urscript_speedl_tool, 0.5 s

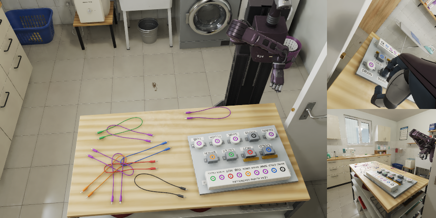R 569 1208 1053, 0 100 0, -9 0 -100, 12, tips 14 22 90, 14 57 91, 5 37 63, -9 33 55, -18 33 50. Base. Camera 1427, -2 79 61, 100 3 0

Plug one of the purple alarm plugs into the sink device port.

speedl(in_tool([-0.013, 0.003, -0.002, 0.11, 0.16, -0.12]), a=5)
rq_move(217)
set_thumb([0.000, 0.000, 0.000])
set_index([0.000, 0.000, 0.000])
set_middle([0.000, 0.000, 0.000])
set_ring([0.000, 0.000, 0.000])
set_little([0.000, 0.000, 0.000])
set_base([0.000, 0.000, 0.000])
